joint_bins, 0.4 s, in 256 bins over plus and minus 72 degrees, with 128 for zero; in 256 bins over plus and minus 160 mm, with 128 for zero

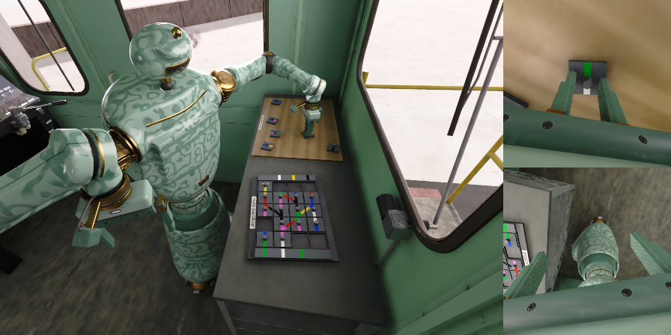R joints 152 74 -106 122 -115 141 -143, 363 -340 251, 0 1 -100, -64 -77 -1, 110. L joints 66 89 -58 115 120 -103 -83, 405 452 34, 1 -1 -100, -63 78 -2, 30. Torso joints 240. Base. Camera 707 -410 662, -43 58 -69, 83 56 -5

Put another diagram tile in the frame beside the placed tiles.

128 128 128 128 128 128 128 255 128 128 128 128 128 128 128 0 128 128 128 128
